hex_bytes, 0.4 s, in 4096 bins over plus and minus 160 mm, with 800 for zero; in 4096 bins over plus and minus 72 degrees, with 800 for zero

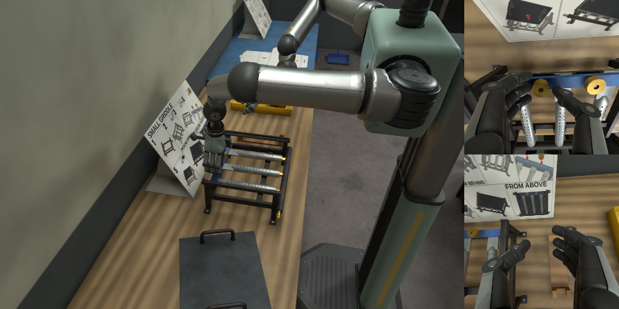R 59 741 1254, -60 79 14, 21 -1 98, 37, tips 0 -28 145, 23 26 147, 0 27 147, -23 26 147. L -58 824 980, 1 100 0, 35 0 94, 34, tips 0 27 145, 23 -24 147, 0 -25 146, -23 -24 146. Base. Camera 933, 0 62 79, 100 1 0

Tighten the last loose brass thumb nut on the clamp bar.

800800800800800800B548008008008008008008008008008008008008058027F78017FE2BABC2800800800800800800800800800800800800800800800
